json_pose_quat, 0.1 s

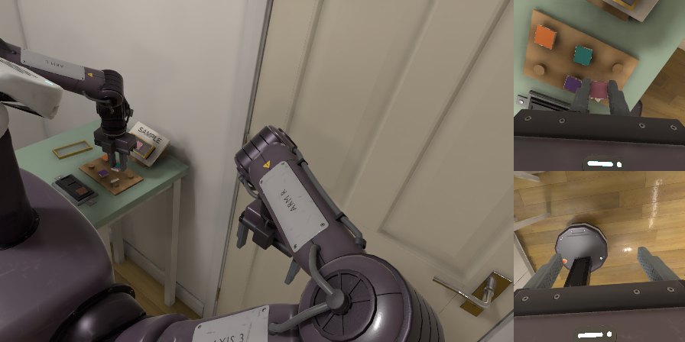R 390 -210 1097, 0 0 -100, 0 -100 0, 110. L 479 393 921, 3 1 -100, 37 -93 0, 25. Base. Camera -35 -396 1663, 68 40 -61, 60 -78 17
{"right": {"position": [0.390, -0.210, 1.097], "rotation": [0.000, 1.000, 0.000, -0.001], "gripper": 0.110}, "left": {"position": [0.479, 0.393, 0.921], "rotation": [0.004, -0.982, -0.187, -0.016], "gripper": 0.025}, "base": [0.000, 0.000, 0.000]}

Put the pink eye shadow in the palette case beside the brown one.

{"right": {"rotation": [0.000, 1.000, 0.000, 0.000]}, "left": {"position": [0.453, 0.402, 0.923], "rotation": [0.024, -0.949, -0.304, -0.073], "gripper": 0.021}}
